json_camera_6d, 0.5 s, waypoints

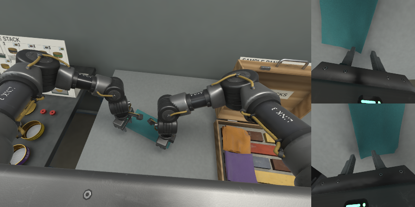R 45 195 741, 0 54 84, 42 -77 49, 48. L -153 119 789, 0 54 84, -42 76 -49, 46. Base. Head 4 57. Camera 778, 0 -54 -84
{"right": {"position": [0.045, 0.195, 0.741], "rotation": [-0.909, -0.350, 0.228, 0.417, -0.766, 0.489], "gripper": 0.048}, "left": {"position": [-0.153, 0.119, 0.789], "rotation": [0.907, 0.352, -0.229, -0.420, 0.763, -0.490], "gripper": 0.046}, "base": [0.000, 0.000, 0.000], "head": [0.069, 1.000]}

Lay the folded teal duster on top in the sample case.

{"right": {"position": [0.051, 0.109, 0.758], "rotation": [-0.996, 0.035, -0.086, -0.076, -0.836, 0.544], "gripper": 0.055}, "left": {"position": [-0.132, 0.124, 0.748], "rotation": [0.996, -0.089, -0.010, 0.070, 0.840, -0.537], "gripper": 0.055}, "base": [0.000, 0.000, 0.001], "head": [0.071, 1.003]}
